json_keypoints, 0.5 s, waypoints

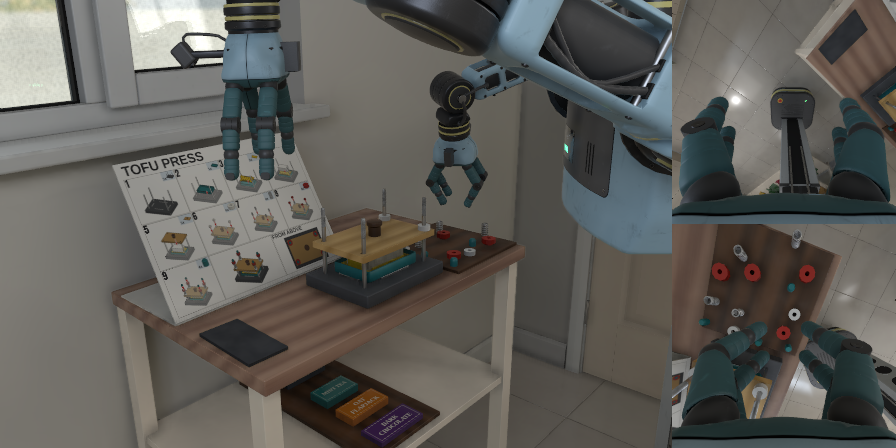R 226 -477 142, -9 -24 -97, -94 34 0, 34, tips 19 -25 131, 19 25 131, -19 25 131, -19 -25 131. L 495 86 347, 0 0 -100, 0 -100 0, 112, tips 19 66 131, 19 -66 131, -19 -66 131, -19 66 131. Base. Camera 335 778 489, 11 -95 -31, -99 -10 -3
{"right": {"points": [236.4, -448.1, 258.4, 251.1, -486.4, 142.4, 200.2, -467.9, 142.5], "thumb": [18.6, -25.0, 131.1], "index": [18.6, 25.3, 131.2], "middle": [-18.6, 25.5, 131.2], "ring": [-18.6, -25.3, 130.9]}, "left": {"points": [495.0, 86.3, 466.9, 494.7, 20.6, 346.8, 494.8, 152.3, 346.9], "thumb": [18.6, 66.1, 131.0], "index": [18.6, -66.1, 131.0], "middle": [-18.6, -66.1, 131.0], "ring": [-18.6, 66.1, 131.0]}, "base": [0.0, 0.0, 0.000]}

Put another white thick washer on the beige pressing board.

{"right": {"points": [206.5, -470.6, 170.0, 215.1, -519.2, 57.3, 165.1, -497.6, 57.3], "thumb": [18.6, -24.2, 130.9], "index": [18.6, 24.7, 131.2], "middle": [-18.6, 25.7, 131.1], "ring": [-18.6, -25.5, 130.9]}, "left": {"points": [495.2, 85.9, 466.8, 495.0, 20.4, 346.7, 495.0, 152.1, 347.0]}}
